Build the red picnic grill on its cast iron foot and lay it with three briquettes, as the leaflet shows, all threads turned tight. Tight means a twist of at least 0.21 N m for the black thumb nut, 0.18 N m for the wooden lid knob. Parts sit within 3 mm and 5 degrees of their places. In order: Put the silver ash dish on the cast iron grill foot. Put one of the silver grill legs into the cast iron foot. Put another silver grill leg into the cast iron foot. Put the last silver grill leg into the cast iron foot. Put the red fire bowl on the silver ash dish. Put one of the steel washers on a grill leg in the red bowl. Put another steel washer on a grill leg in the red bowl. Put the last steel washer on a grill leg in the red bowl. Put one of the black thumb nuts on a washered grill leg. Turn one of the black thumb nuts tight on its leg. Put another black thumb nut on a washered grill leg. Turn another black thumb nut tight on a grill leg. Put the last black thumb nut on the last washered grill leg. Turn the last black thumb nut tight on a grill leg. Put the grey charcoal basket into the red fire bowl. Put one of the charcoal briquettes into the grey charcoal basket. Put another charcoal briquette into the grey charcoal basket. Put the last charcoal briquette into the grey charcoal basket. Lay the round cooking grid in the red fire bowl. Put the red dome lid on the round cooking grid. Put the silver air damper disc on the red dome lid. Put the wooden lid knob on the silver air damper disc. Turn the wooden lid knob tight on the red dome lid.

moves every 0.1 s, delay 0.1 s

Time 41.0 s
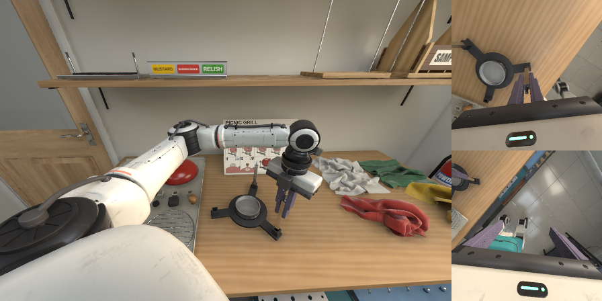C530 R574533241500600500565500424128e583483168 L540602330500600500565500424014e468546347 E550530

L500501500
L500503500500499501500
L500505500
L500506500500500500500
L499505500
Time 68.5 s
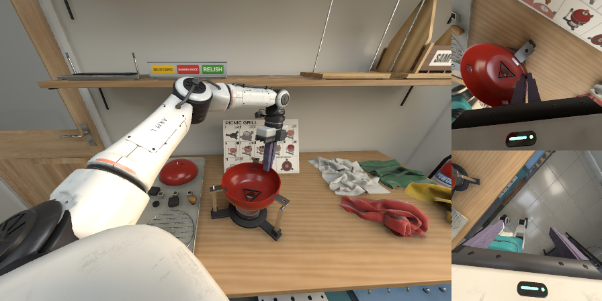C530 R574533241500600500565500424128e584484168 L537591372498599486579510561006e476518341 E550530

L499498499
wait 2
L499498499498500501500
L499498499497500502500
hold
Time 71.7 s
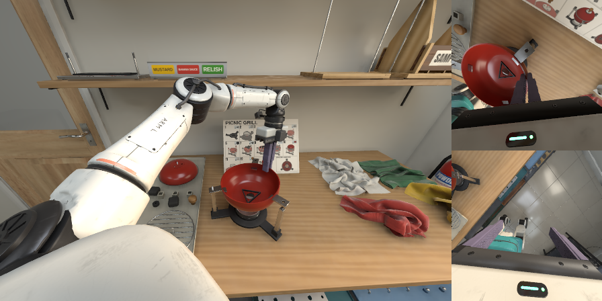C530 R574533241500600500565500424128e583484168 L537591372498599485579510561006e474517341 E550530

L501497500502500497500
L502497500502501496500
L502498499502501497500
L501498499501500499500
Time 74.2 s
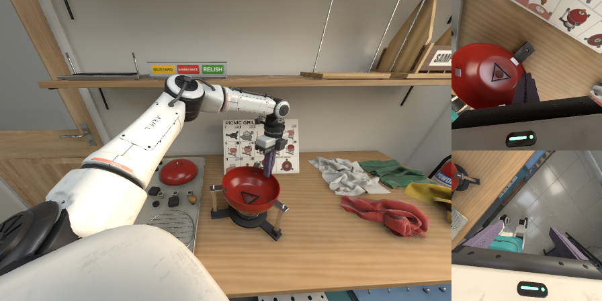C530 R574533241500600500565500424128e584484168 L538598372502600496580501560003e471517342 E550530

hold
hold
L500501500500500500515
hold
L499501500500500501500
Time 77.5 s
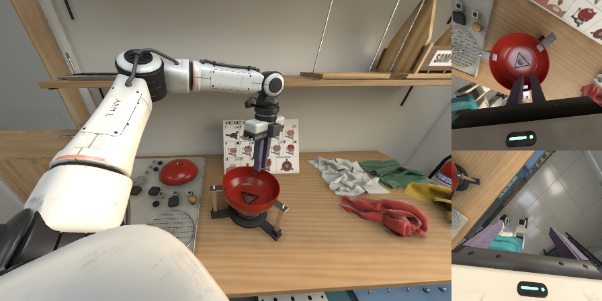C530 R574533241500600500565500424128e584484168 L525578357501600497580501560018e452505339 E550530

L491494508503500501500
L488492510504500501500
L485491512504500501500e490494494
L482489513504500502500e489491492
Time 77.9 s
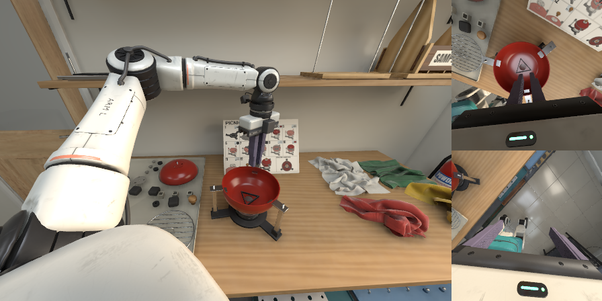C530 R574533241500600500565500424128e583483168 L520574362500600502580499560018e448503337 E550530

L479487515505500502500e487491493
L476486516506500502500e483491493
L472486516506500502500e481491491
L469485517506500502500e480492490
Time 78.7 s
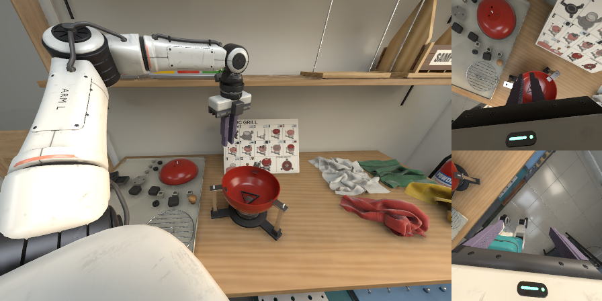C530 R574533241500600500565500424128e583483168 L493561375494598519580494560018e430497329 E550530

L459489511504500503500e474499487
L459490509503500503500e474500486
L459493506503500503500e474503486
L460496504e473506487
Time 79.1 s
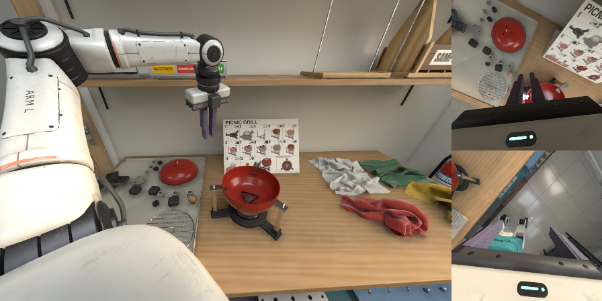C530 R574533241500600500565500424128e583483168 L475557379490597524580493559018e418497322 E550530

L461499502501501502500e474509488
L463502500501502502500e475510487
L466505498500502502500
L469507497499502502500
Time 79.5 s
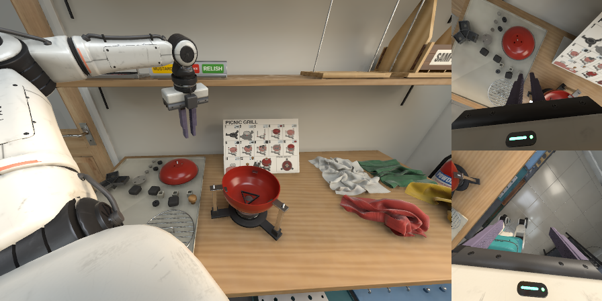C530 R574533241500600500565500424128e583483168 L458557379490596526582494557018e406503317 E550530

L473510495499503501500
L477512494499505501500e481520493
L481514494498506501500e484522496
L486515494498506501500e487521497
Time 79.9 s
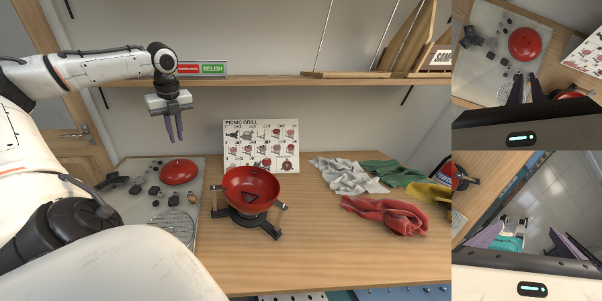C530 R574533241500600500565500424128e584483168 L447564376491597524586496550018e397512313 E550530

L490516493498506501500e488522498
L494516493498507500500e490522499
L497515494498508500500e492522500
L499514494498509501500e494522502
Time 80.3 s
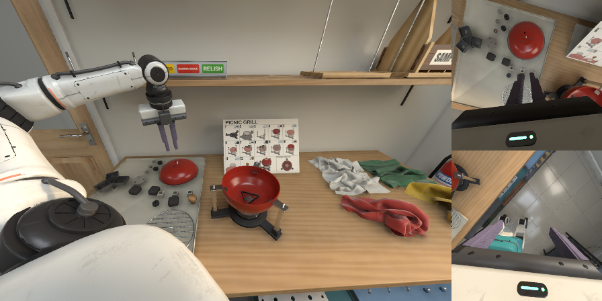C530 R574532241500600500565500424128e583483168 L445570373493597523591496541018e392521312 E550530

L503513494499509501500e496520503
L505512495499509500500e497519503
L506511495499510500500e499519504
L508509496500510501500e500518505
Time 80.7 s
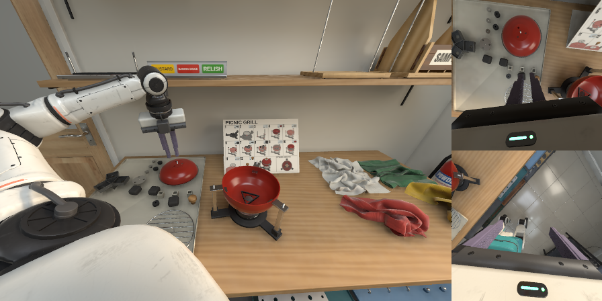C530 R574533241500600500565500424128e583483168 L447576371497597522596497527018e391530313 E550530

L509508497500509501500e501514505
L509507497500508500500e502513505
L508505497501508501500e502514505
L509504497501508501500e503509505
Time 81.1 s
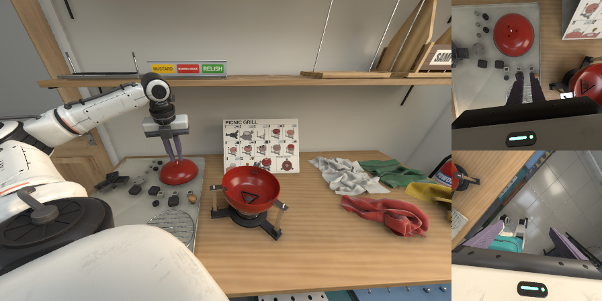C530 R574533241500600500565500424128e583483168 L451578370498597523599498514018e392537315 E550530

L508503498501507501500e502508504
L507502499501506501500e502507504
L507502499501505500500e502505503
L506502499501505500500e502505503
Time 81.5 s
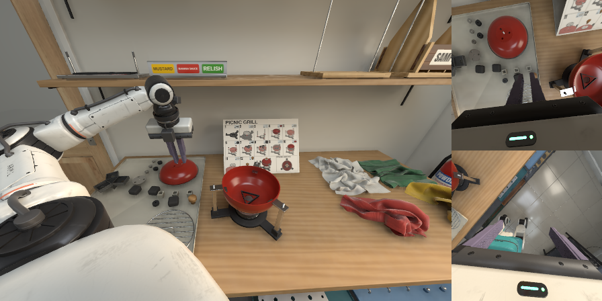C530 R574533241500600500565500424128e583483168 L454580369500597525600499504018e393539317 E550530

L504501499501504501500e502505503
L504500499500503500500e502503503
L503500499500502500500
hold
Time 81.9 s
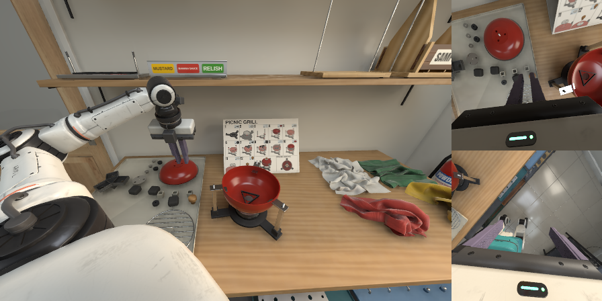C530 R574532241500600500565500424128e583483168 L456580369500597526600500499018e393541318 E550530

hold
L500499501500500500516
L496495505502497500500
L490493511503494500500
L481502520504493500500
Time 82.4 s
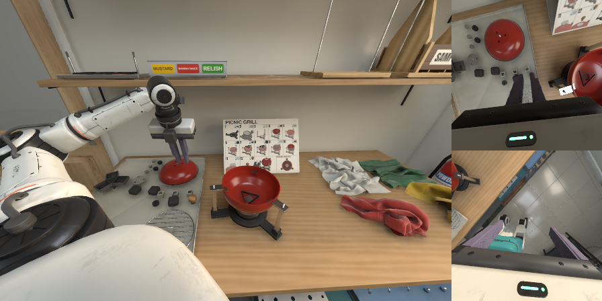C530 R574533241500600500565500424128e583483168 L454578370499596528600500502034e393541318 E550530

L472513529505492500500
L468519534506491500500
L467520535506490501500e493501491
L466520535506490502500e496502495
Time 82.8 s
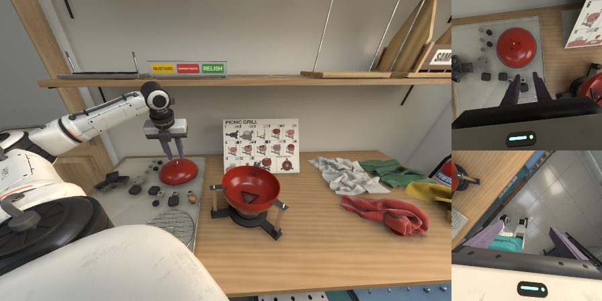C530 R574532241500600500565500424128e583483168 L442584383495594534599500515034e390540313 E550530

L466519536506490501500e497501496
L466519536506490501500e499500499
L466519535506490502500
L467519535507490502500
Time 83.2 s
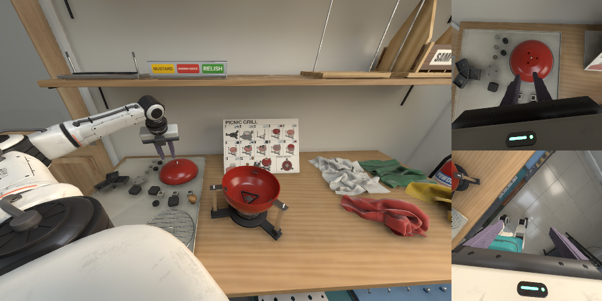C530 R574533241500600500565500424128e583483168 L426593399487591540595500530034e390540313 E550530

L467520535507490502500
L467519535506490502500
L467519535506490503500
L467519535506490503500
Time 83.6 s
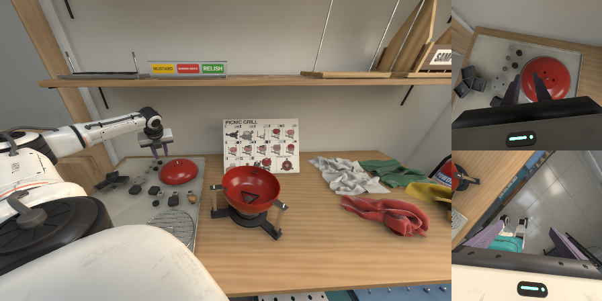C530 R574533241500600500565500424128e583483168 L411602414478586545590500545034e393540318 E550530

L466520535505490503500
L466519535506491503500
L467519534506491503500
L469521532505490503500
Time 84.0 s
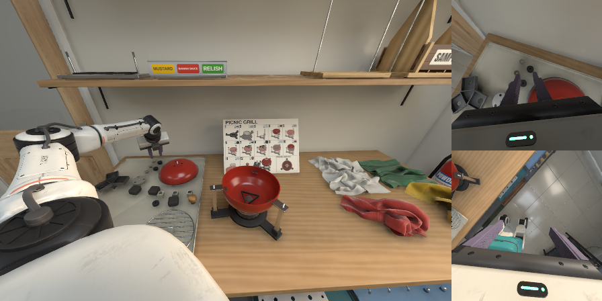C530 R574533241500600500565500424128e583483168 L395610429467582547582500557034e401541327 E550530

L473521528504491503500
L481518520504494503500
L489514512503496502500
L495508506502498501500
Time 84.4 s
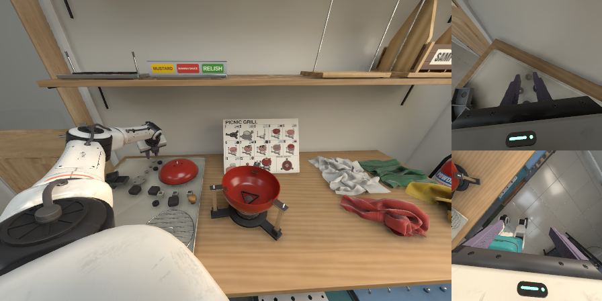C530 R574533241500600500565500424128e583483168 L385619439458577547575500566034e413546336 E550530

hold
hold
hold
L501508501500499500500
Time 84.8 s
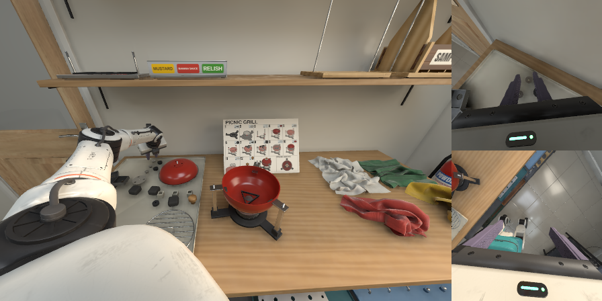C530 R574533241500600500565500424128e583483168 L384620440457577548574500567034e414546336 E550530

L501515501
L501517501
L500515500
L500509500
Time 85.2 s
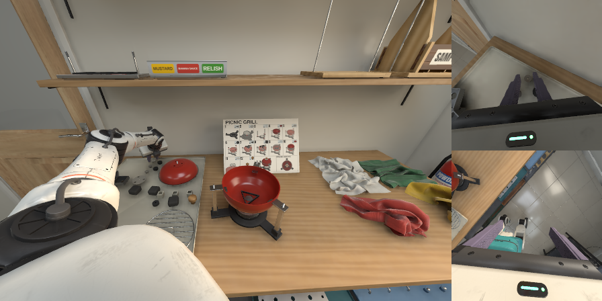C530 R574533241500600500565500424128e583483168 L384627441456577547574500568034e418549338 E550530

hold
hold
L500500500500500500476
hold
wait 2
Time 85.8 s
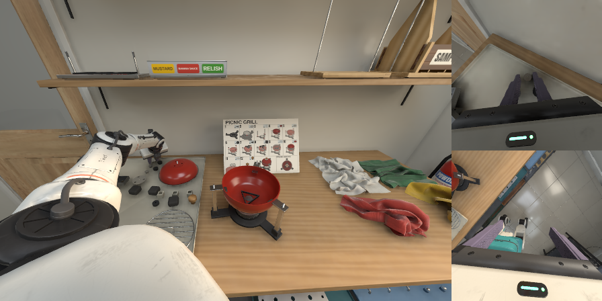C530 R574533241500600500565500424128e583483168 L384628441456577547574500568034e418550338 E550530

hold
hold
L500498500
L500489500
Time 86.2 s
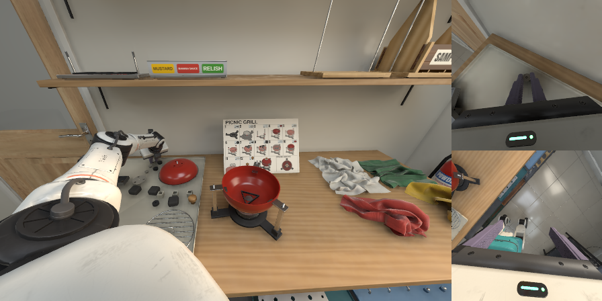C530 R574533241500600500565500424128e583483168 L384627441456577547574500568020e418550338 E550530

L503479499500501500500
L518476496500504500500
L535478494500508500500
L545482493500509500500
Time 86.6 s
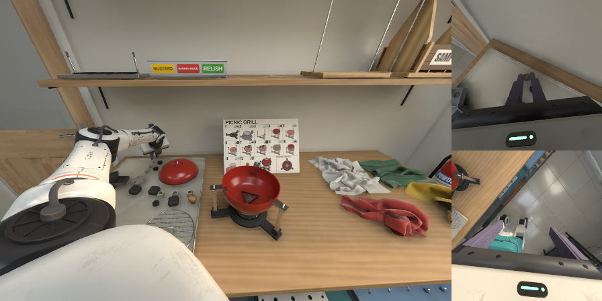C530 R574533241500600500565500424128e583483168 L392618439459576550578500563020e410545334 E550530

L550486492500509500500
L553487491500509500500
L553487490500509499500
L553488490499509499500
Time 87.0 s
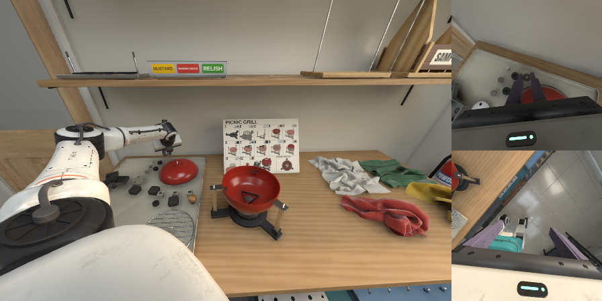C530 R574533241500600500565500424128e583483168 L418611435468576556587500550020e407543332 E550530

L552488491499509500500
L553488490500509500500
L553487489500510500500
L552487488500510500500
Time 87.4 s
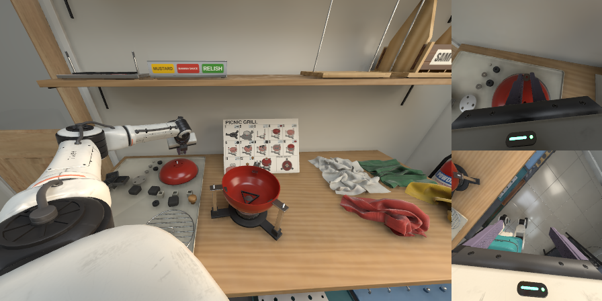C530 R574533241500600500565500424128e583483168 L439606431475576560592500538020e409543333 E550530

L551488486500509500500
L552488484500509500500e511498508
Re501499499 L551488482499509500500e512496508
L550487481499509500500e513498509
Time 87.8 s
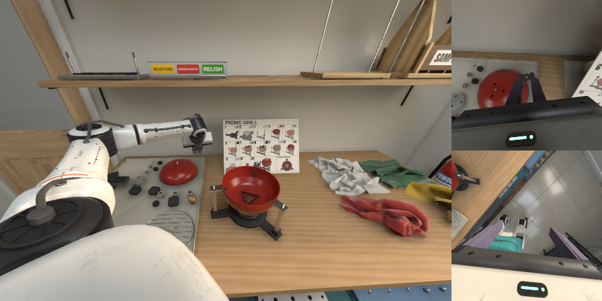C530 R574533241500600500565500424128e584484168 L462601424484577562597500525020e414543336 E550530

L549487479500509500500e513499509
L548488477500509500500e514498507
L547488476500509499500e515497508
L547487474499509499500e517497507
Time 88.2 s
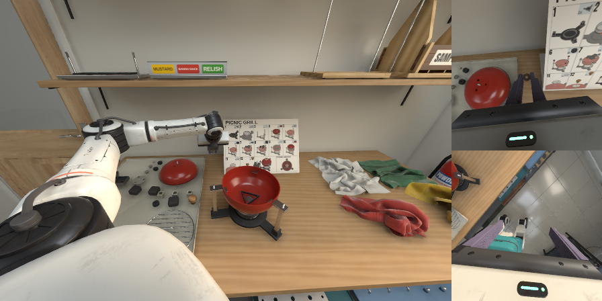C530 R574533241500600500565500424128e584483168 L484595414493576564599500511020e420542340 E550530

L547487474499509500500e520497508
L547487474500509500500e522495508
L547487473500509500500
L546487473500510500500
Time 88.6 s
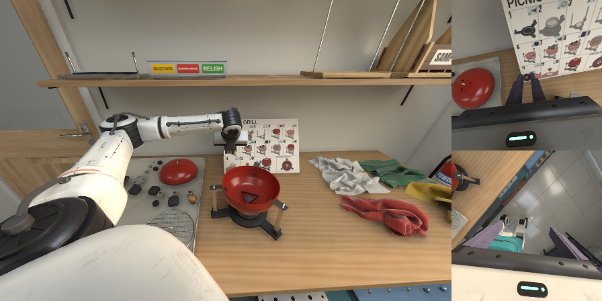C530 R574533241500600500565500424128e583483168 L505588403502577564600500497020e430539344 E550530

L546488474500510500500
L545492475500509500500
L542496477500508500500
L530505484500507500500e520499503
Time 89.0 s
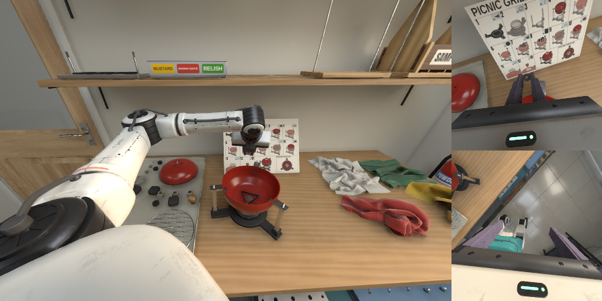C530 R574532241500600500565500424128e583483168 L525584392511577563599500483020e443538347 E550530

L518511491500505499500e511500501
L508508496
L503503499
hold
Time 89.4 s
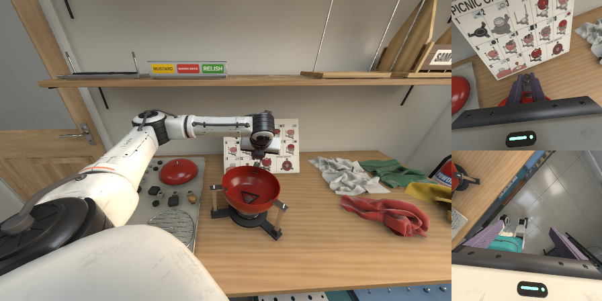C530 R574533241500600500565500424128e583483168 L530588389514576563598500479020e446538347 E550530

hold
hold
L499502500
L500504499500500501500
L500505499
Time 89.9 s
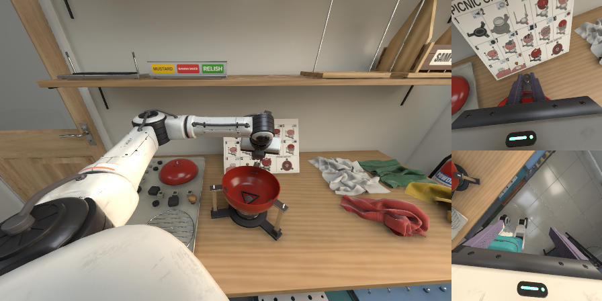C530 R574533241500600500565500424128e584483168 L531588389514576563598500479020e446539347 E550530

L500506500
L500506500
L500505500
L500506500
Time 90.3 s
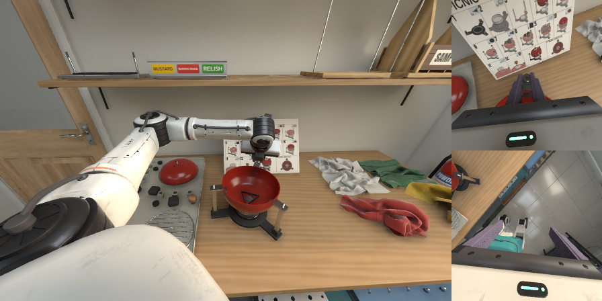C530 R574533241500600500565500424128e584483169 L531590389514576563598500479020e446539348 E550530

L499509500499500500500
L500500500
L499500500
hold
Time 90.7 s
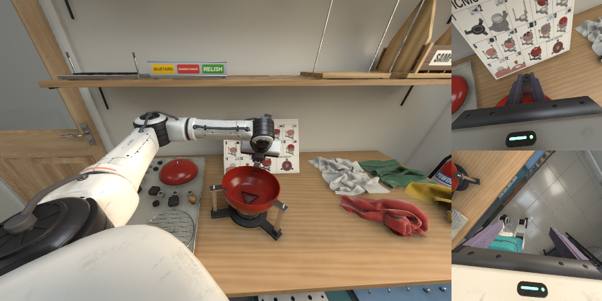C530 R574533241500600500565500424128e583483168 L531590389514577563598500479020e446539347 E550530

L500500500
hold
hold
L500499500
L500498500
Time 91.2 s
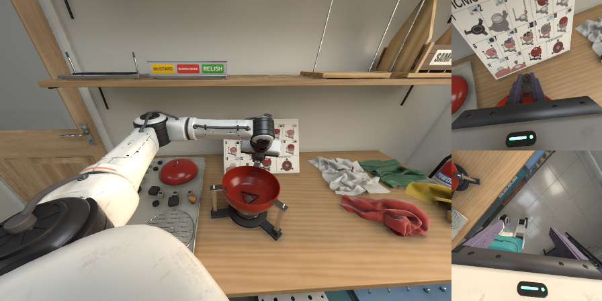C530 R574533241500600500565500424128e583483168 L531590389514577563598500479020e446540347 E550530

L500497500
L500498501
L500501502
L500504501
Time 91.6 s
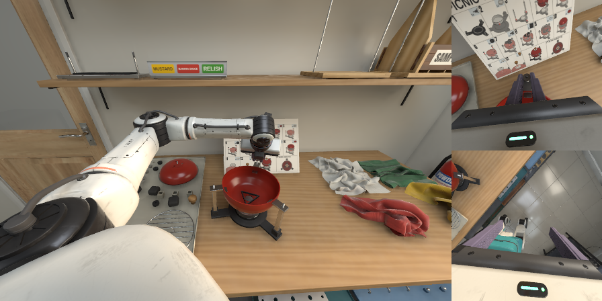C530 R574533241500600500565500424128e583483168 L531590389514577563598500479020e446539347 E550530

L500505500
L500505500
L500508500
L500510500
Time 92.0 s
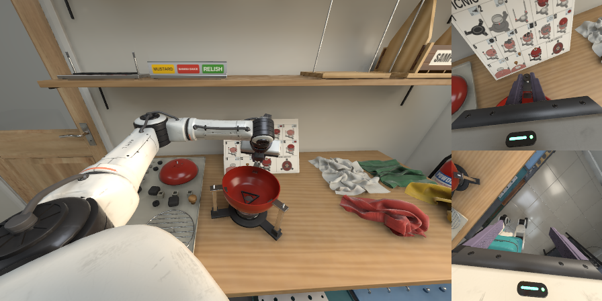C530 R574533241500600500565500424128e584484169 L531591390514576564598500479020e446540348 E550530

L500501500499500500500
hold
hold
hold
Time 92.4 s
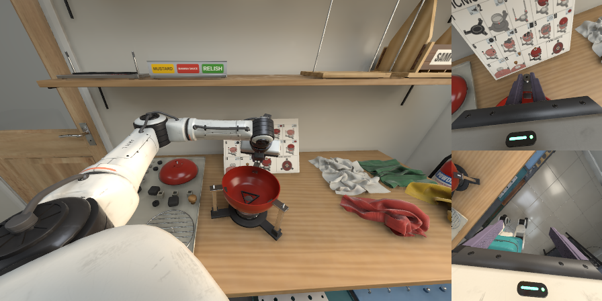C530 R574533241500600500565500424128e583483168 L531591390514577563598499479020e446540347 E550530

hold
hold
L499494498500500501500
L499489497
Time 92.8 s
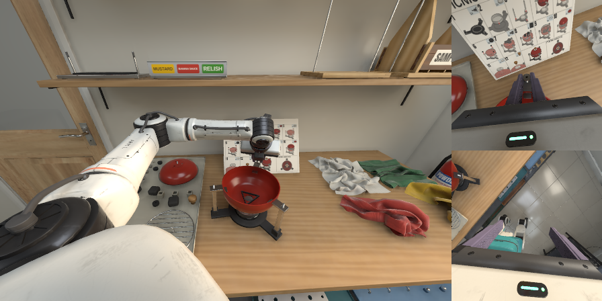C530 R574533241500600500565500424128e583483168 L531590389514577563598500479020e446540347 E550530

L499492498500500501500
hold
hold
L500500500
hold
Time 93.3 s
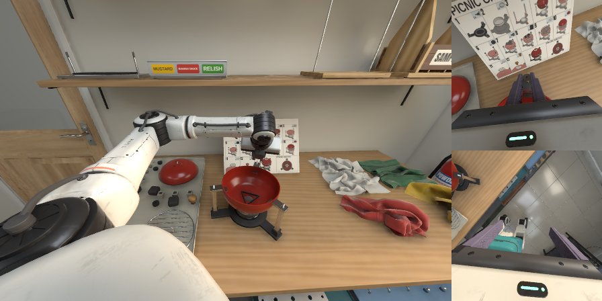C530 R574533241500600500565500424128e583483168 L530588389513577563598501479020e446539347 E550530

L500501500
L500503499
L499505499
L499506499
L500506500
